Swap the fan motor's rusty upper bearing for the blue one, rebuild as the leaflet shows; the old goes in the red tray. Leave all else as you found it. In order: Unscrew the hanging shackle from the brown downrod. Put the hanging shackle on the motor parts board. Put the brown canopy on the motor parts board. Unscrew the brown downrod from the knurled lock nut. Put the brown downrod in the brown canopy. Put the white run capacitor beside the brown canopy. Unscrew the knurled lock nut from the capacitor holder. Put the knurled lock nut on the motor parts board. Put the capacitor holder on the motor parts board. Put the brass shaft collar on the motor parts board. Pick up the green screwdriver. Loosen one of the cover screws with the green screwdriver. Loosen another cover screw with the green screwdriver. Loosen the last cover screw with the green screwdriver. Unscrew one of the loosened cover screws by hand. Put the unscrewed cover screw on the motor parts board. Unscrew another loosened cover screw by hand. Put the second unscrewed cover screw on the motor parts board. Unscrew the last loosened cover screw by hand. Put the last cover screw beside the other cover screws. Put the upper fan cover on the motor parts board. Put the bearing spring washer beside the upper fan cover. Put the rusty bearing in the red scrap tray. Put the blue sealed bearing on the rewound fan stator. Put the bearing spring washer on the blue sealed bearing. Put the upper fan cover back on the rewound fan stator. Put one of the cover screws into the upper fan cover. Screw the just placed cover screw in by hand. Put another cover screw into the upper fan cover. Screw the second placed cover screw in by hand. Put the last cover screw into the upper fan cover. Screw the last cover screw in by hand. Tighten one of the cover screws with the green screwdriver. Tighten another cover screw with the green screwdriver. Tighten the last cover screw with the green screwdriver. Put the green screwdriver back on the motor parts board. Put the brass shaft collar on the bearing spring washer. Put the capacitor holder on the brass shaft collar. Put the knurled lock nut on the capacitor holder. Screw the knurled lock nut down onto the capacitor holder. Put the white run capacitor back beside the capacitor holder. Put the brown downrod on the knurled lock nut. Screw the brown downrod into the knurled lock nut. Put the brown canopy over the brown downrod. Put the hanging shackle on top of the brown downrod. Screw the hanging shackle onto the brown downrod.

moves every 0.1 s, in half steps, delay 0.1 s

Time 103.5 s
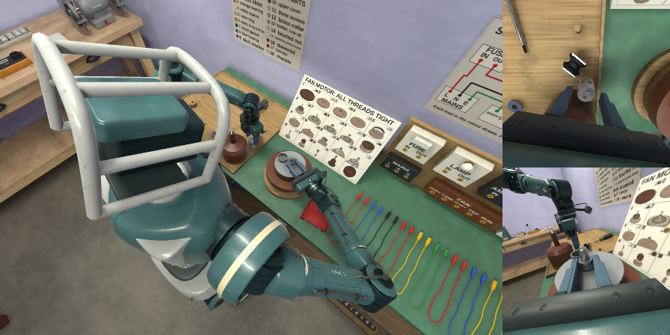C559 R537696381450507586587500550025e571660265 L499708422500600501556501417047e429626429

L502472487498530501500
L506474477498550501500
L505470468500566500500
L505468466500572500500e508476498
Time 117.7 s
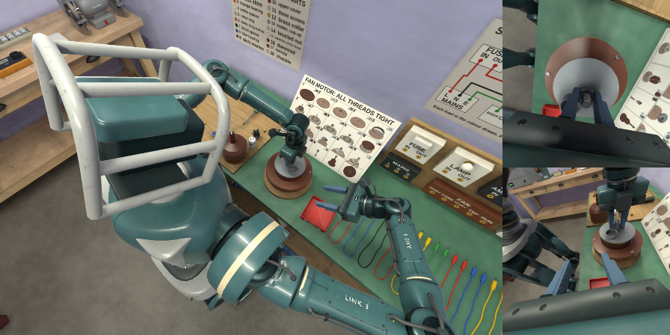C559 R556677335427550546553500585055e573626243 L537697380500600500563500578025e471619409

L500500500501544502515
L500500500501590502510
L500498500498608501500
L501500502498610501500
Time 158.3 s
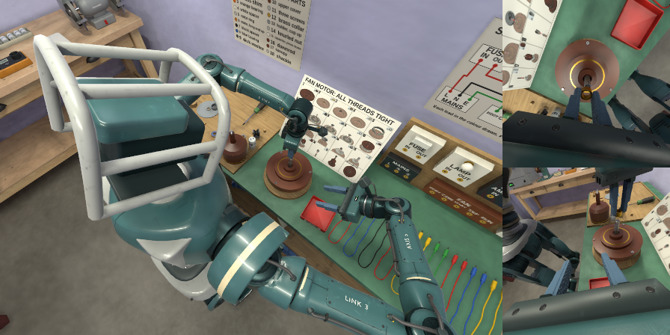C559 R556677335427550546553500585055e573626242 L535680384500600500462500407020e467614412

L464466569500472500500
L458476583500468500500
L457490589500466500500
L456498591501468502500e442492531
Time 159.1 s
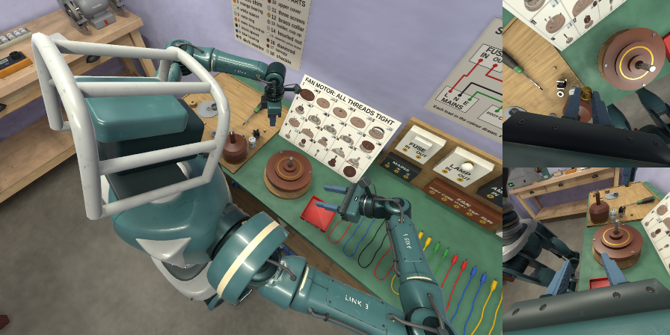C559 R556677335427550546553500585055e573626243 L517676419500600499507499400020e443611425

L454502592501468502500
L457510586501468502500
L463522576500468500500
L471550556500468500500
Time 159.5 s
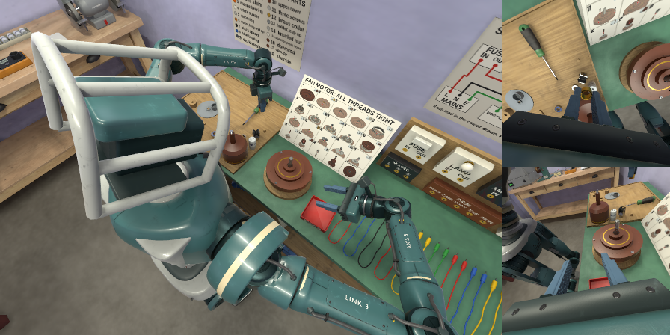C559 R556677335427550546553500585055e573626243 L508678438500600499531499405020e434613427

L481576537502466499500
L488592524502468499500
L490600524500468500500
L491602521500468500500
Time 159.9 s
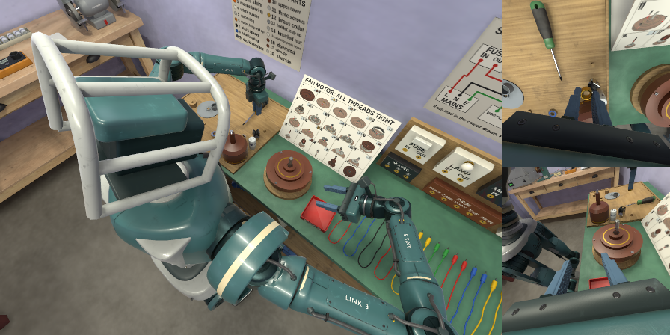C559 R556677335427550546553500585055e573626243 L504699445500600499556499417020e434622428

L490600519502468499500
L492592515502474499500e515538494
L495582512500480500500e516538492
L497566506e519536492
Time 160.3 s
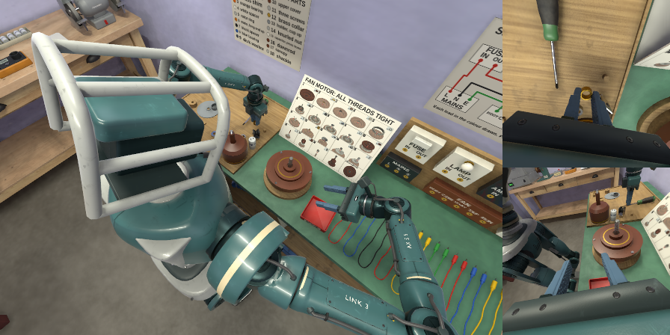C559 R556677335427550546553500585055e573626243 L503719448500600499570499428020e438632427

L498550501
L500528500502500499500
L500516500
hold
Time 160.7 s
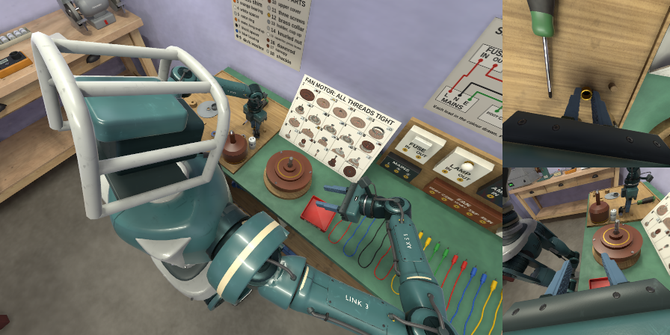C559 R556677335427550546553500585055e574626243 L503724448500600499570499429020e439636426

hold
hold
L500504500500500500514
hold
hold
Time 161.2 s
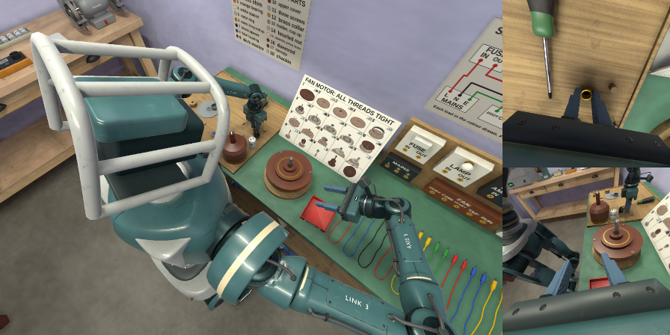C559 R556677335427550546553500585055e574626243 L503725448500600499570499429033e439636426

hold
L500492500
L500480500
L500472504502500499510
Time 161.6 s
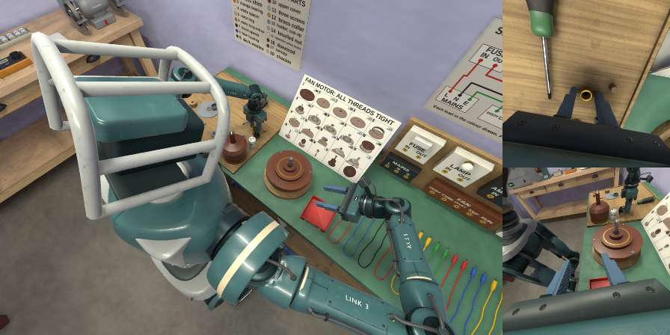C559 R556677335427550546553500585055e574626243 L503724448500600499570499429034e439635426

L500472509504498498500
L504472525508496494500
L509468547515494485500
L512468570520492478500
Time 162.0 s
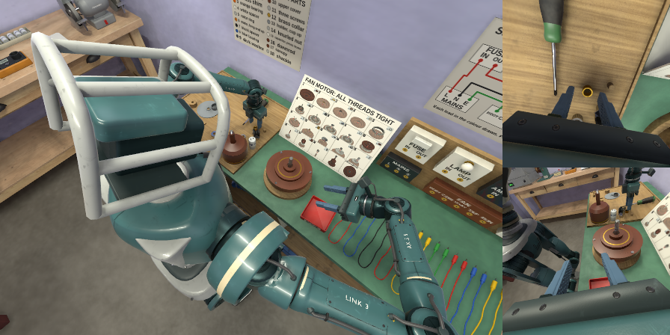C559 R556677335427550546553500585055e574626243 L503717452504600504571500430044e436631427

L515478583524492476500
L515488592526490477500
L514494590526490477500
L512496582524492481500
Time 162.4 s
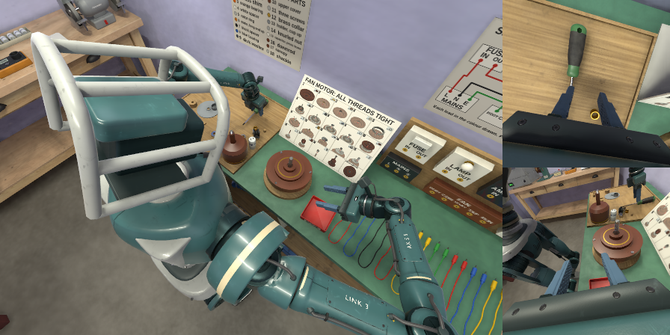C559 R556677335427550546553500585055e573626243 L506713470519595523576500435044e433632428

L509500559518494486500
L507500535511496492500
hold
L501500502502500499500
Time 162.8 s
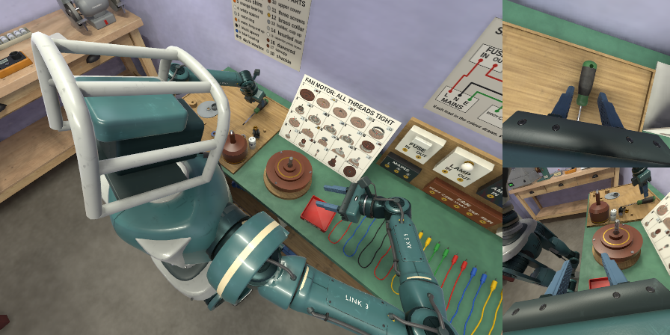C559 R556677335427550546553500585055e573626243 L508713482527590534579500438044e434634428

hold
hold
hold
L500510500
L499524498
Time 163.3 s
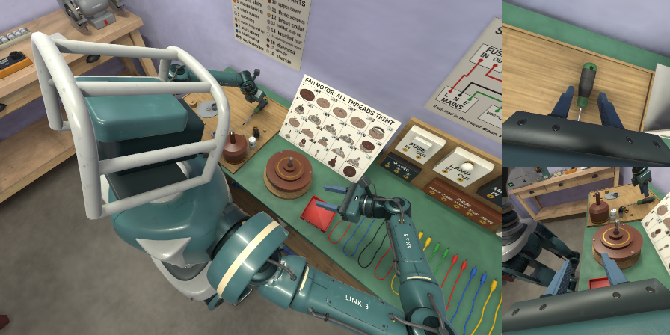C559 R556677335427550546553500585055e573626243 L508713481527590534579500438044e434634428

L499544498
L499554498
L499544498
L500526500
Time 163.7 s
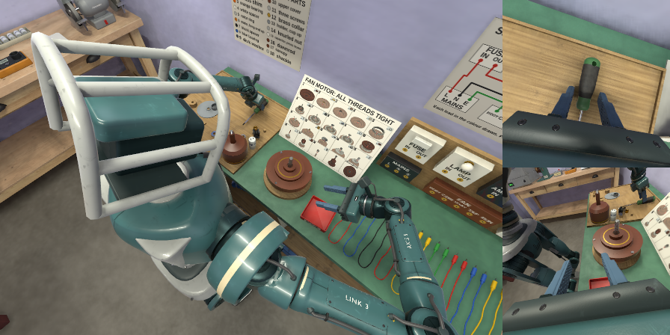C559 R556677335427550546553500585055e573626243 L507723481527590534579500438044e436640426

L500510500
L500504500
hold
L500500500500500500466
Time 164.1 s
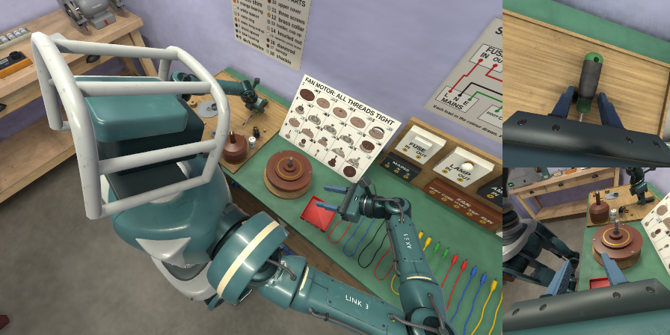C559 R556677335427550546553500585055e574626243 L507725481527590534579500438044e437641426

hold
hold
hold
hold
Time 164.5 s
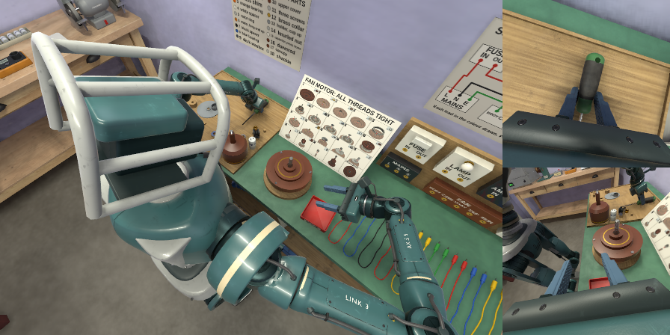C559 R556677335427550546553500585055e574626243 L507725481527590534579500438029e437641426

L500494500
L500486500
L500468500
L500458500
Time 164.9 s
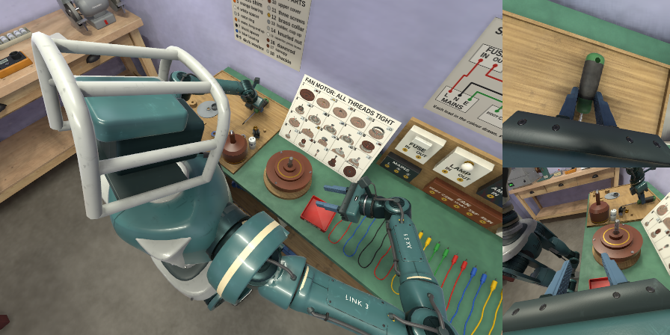C559 R556677335427550546553500585055e574626243 L508721481527590534579500438029e436639426

L500458500
L500468500
L500482500
hold
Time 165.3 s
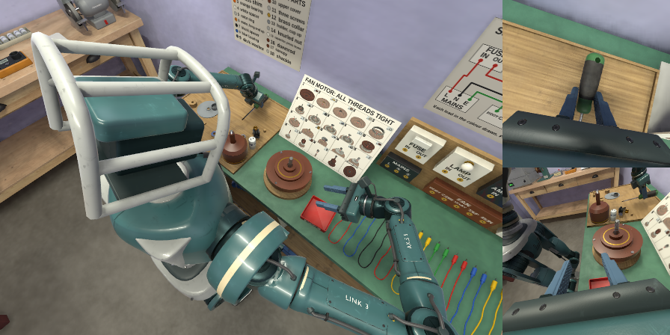C559 R556677335427550546553500585055e574626243 L507715481527590534579500438029e433635427

L500500500
hold
hold
R496488502500496496500 L500484491503508496500
R492472506501490488500 L501464481506516494500e464472510
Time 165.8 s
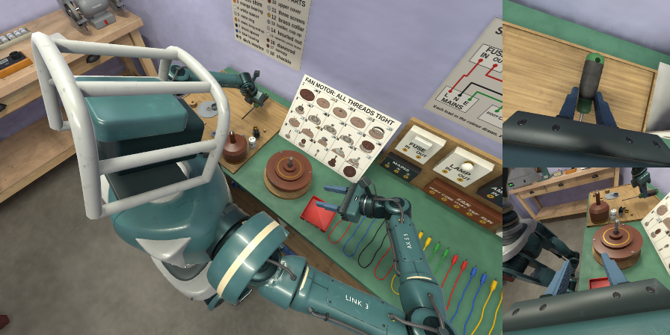C559 R556677335427551545553500585055e574625243 L507714481527590534578500438029e432634428

R485448510501484481500 L499438469509526491500e445452511
R482432512503478476500 L499418455510534488500e426454510
R479424516506474472500 L499408451510538485500e420458506
R477424517507474471500 L501406447511540483500e422466498
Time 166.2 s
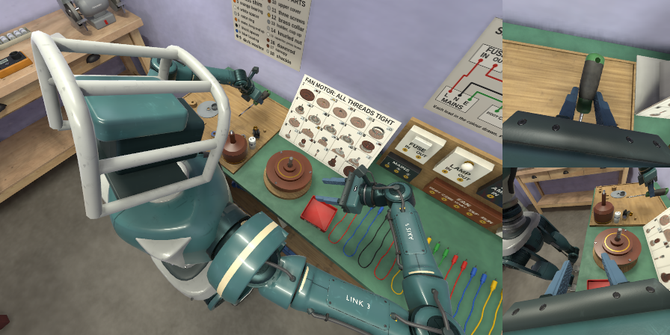C559 R552665337430561537540491591055e575621245 L507700473541585534564500423029e418625430

R480422517508476473500 L501404447510542481500e427472495
R480422517511474474500 L500404445509542482500e432476491
R481420519513474473500 L500402445506542481500
R480424517514474475500 L500410444506540481500
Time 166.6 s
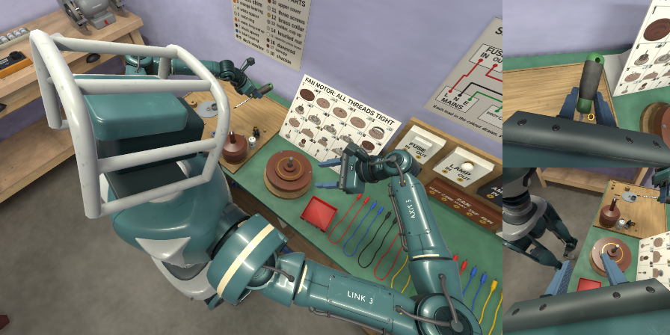C559 R547647342439574528516477596055e576614252 L507677460563575522534500406029e403619428

R479420520516474475500 L500412436505540479500
R477426521517474477500 L497428427503540480500
R469438528518474479500 L495450410500542479500
R461456537519476481500e500464543 L493468397500542479500
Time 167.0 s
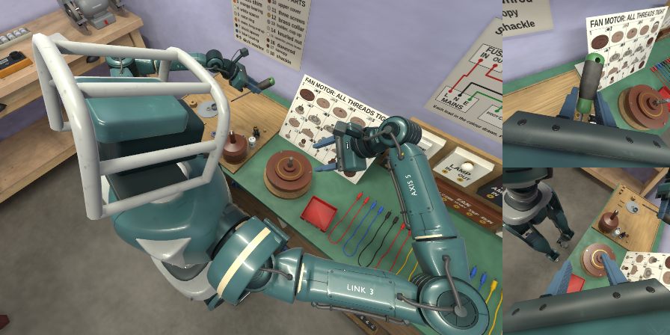C559 R542631346447580527492464593055e577607259 L507662444577564504505500400029e392620425

R448478548522476482500e499468546 L491476389499542480500
R439492555524474481500e500474552 L489478386496542480500
R435500557525474482500e500482556 L488480388494542480500
R433504558527474486500e499486557 L487480387493542479500
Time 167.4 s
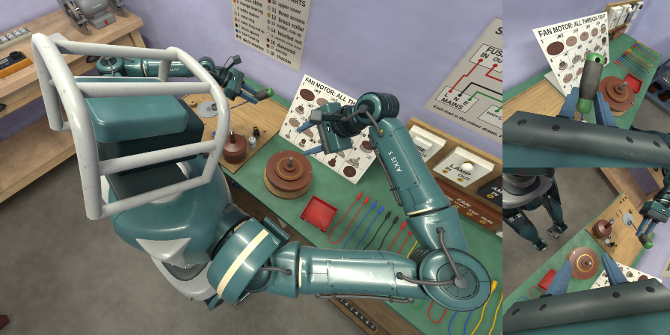C559 R529628358453583531470452582055e577601271 L505657421583552478474500403029e385623422

R435512557527474488500e497490554 L487480387491542480500
R437518556527476488500 L485478386491542482500
R437524556527476490500 L484478389489540483500
R440526552526476493500 L484480393489538483500
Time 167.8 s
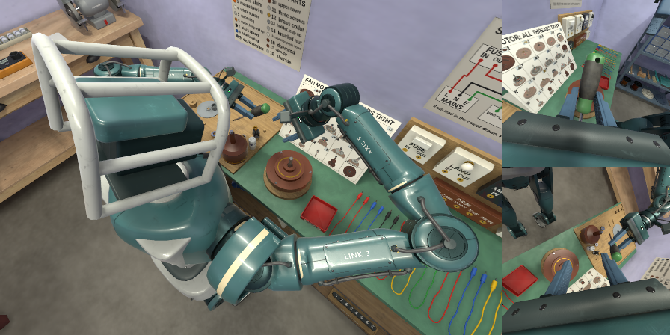C559 R515631370454580538451441564055e576599283 L502653396578539451447500415029e384627421

R454522540522482495500 L487484416491532487500
R468516526517488498500 L492488446494522492500
R484508513 L497494472
L500498491499502498500
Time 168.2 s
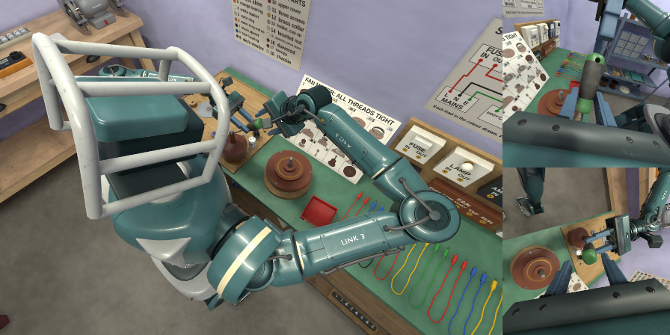C559 R508635376452576543443435551055e575601290 L500650383571531437433501426029e386630422

R503500501500500500500
R502500499
hold
hold
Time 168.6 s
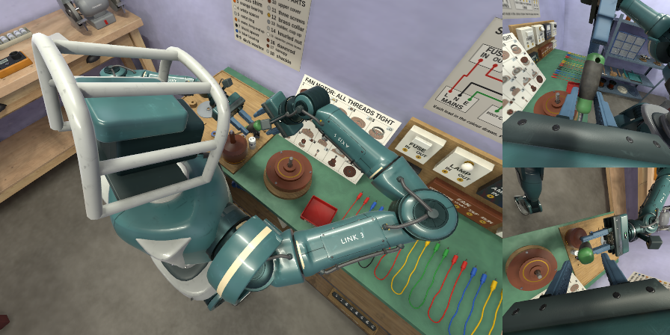C559 R508635376452576543443435551055e575602290 L500650383571531437433501426029e386630422

R496506505
R491516509
R484526513
R480532517e494500523
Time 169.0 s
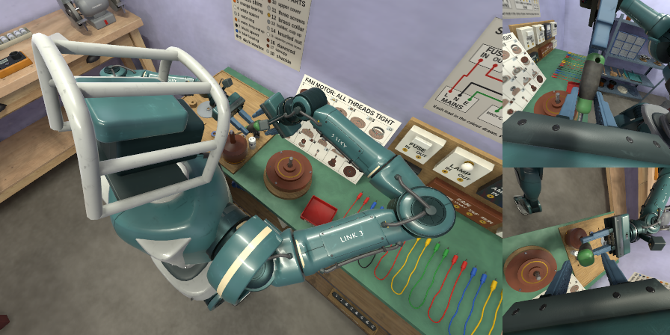C559 R506638378452576543443435551055e575602292 L500650383571531437433501426029e386630422

R477536521e493500529
R477536521e493502529
R482530517
R488518511
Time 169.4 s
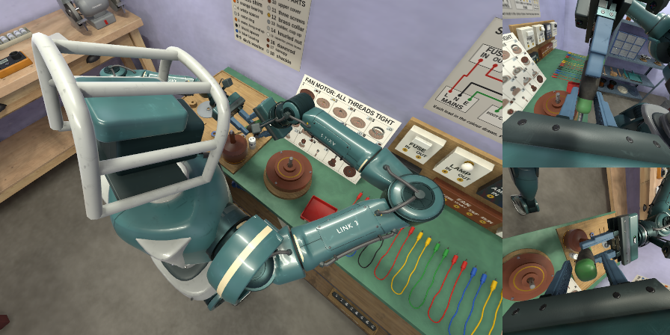C559 R501645382452576543443435551055e573603298 L500650383571531437433501425029e386630422

hold
R498502501
hold
R500500500500500500460
R500500500500500500460
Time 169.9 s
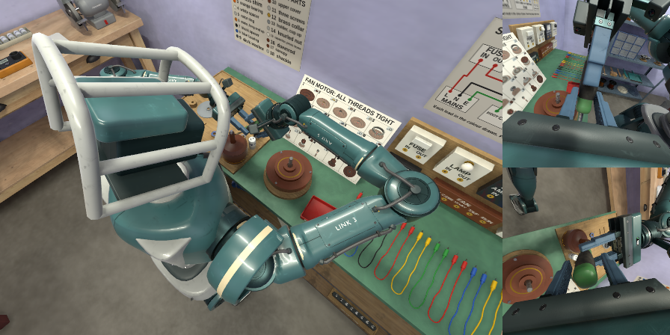C559 R501646383452576543443435551049e573603299 L500650383571531437433501426029e386630422

R500500500500500500460
R500500500500500500460
R500500500500500500465
hold
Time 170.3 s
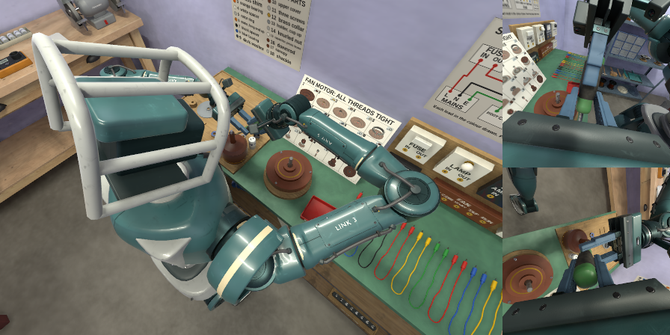C559 R501646383452576543443435551029e573603299 L500650383571531437433501426029e386630422

hold
hold
L500500500500500500520
hold
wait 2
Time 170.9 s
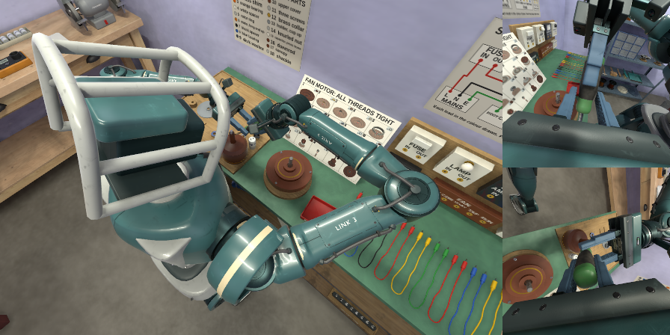C559 R501646383452576543443435551029e573603299 L500650383571531437433501425048e386630422

hold
hold
L494498506
L482492517
L463484533
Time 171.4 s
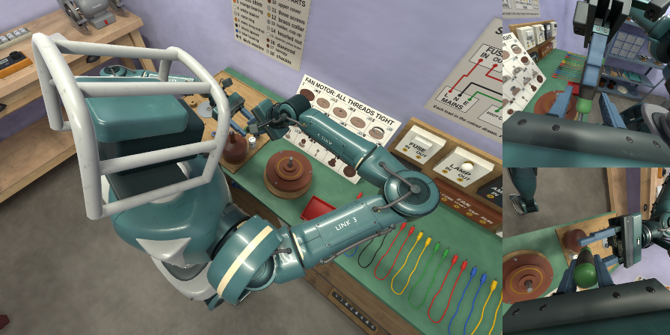C559 R501646383452576543443435551029e573603299 L499650384571531437433501426049e384629421

L445476550
R503500501500506500500 L440474554
R506504503499518498500 L454480540
R514508509495536496500 L472490524501506502467
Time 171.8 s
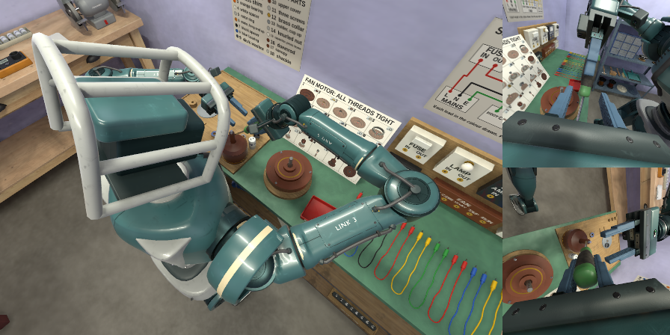C559 R501646383455577546446436555029e573601299 L487645395571531437433501425049e374627415

R522512516490556494500 L486502512505512504500
R527512517487568493500 L490512510510522510500
R529512516487572493500 L486520512516534514500e545498528
R528514515488574495500 L483524516520542517500e556494534
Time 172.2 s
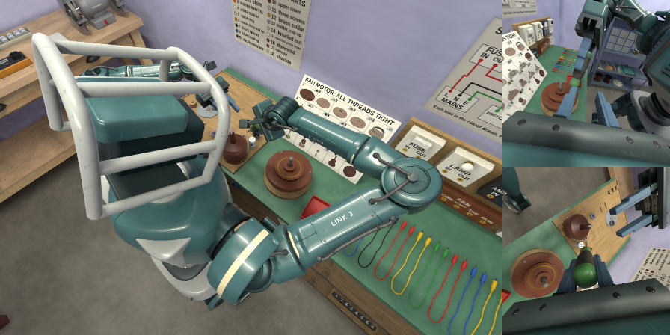C559 R506649386478582553470442576029e566588302 L484646397561538431425501434026e378627419

R527514513487576498500 L483526518525546516500
R528514510487576500500e447462542 L481526519525546514500
R528512510488574502500e450470542 L480524522526544511500
R525514509487574505500e453480543 L480526522528544510500
